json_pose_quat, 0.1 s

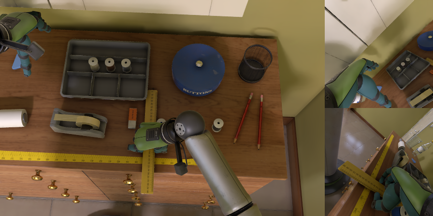R 425 37 2, 0 0 -100, -52 85 0, 18, tips 17 23 107, 17 68 108, 6 45 64, -10 42 57, -22 41 52. L 419 329 309, 0 0 -100, -94 -34 0, 96, tips 15 12 123, 21 -106 124, 4 -106 125, -13 -107 122, -28 -104 102. Camera 215 -137 1035, 31 19 -93, 55 -84 1
{"right": {"position": [0.425, 0.037, 0.002], "rotation": [0.001, -0.271, 0.963, -0.001], "gripper": 0.018, "thumb": [0.017, 0.023, 0.107], "index": [0.017, 0.068, 0.108], "middle": [0.006, 0.045, 0.064], "ring": [-0.010, 0.042, 0.057], "little": [-0.022, 0.041, 0.052]}, "left": {"position": [0.419, 0.329, 0.309], "rotation": [0.000, 0.820, -0.573, 0.000], "gripper": 0.096, "thumb": [0.015, 0.012, 0.123], "index": [0.021, -0.106, 0.124], "middle": [0.004, -0.106, 0.125], "ring": [-0.013, -0.107, 0.122], "little": [-0.028, -0.104, 0.102]}}

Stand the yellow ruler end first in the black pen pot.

{"right": {"position": [0.398, 0.023, 0.009], "gripper": 0.003, "thumb": [0.017, 0.032, 0.104], "index": [0.018, 0.058, 0.104], "middle": [0.006, 0.045, 0.063], "ring": [-0.010, 0.043, 0.056]}}
